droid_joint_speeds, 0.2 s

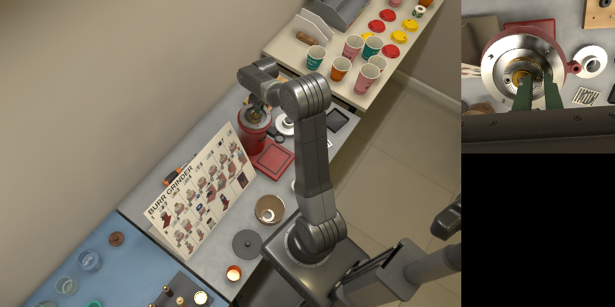R joints 19 41 80 0 59 -29, 540 -236 275, -1 0 -100, 16 -99 0, 15. Torso joints 532. Base. Camera 37 448 1450, 32 -35 -88, -69 -73 3

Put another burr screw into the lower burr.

[0.00, -0.08, -0.06, 0.00, 0.14, 0.00, 0.86, 0.000, 0.000, 0.000, 0.00]
